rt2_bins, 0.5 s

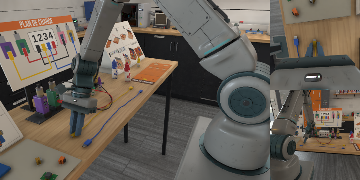R 533 50 15, 0 37 -93, 100 -2 0, 14. Base. Camera 114 460 427, 39 -82 -42, -90 -43 0

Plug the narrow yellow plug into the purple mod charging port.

0 129 128 139 128 126 124 255 128 128 128
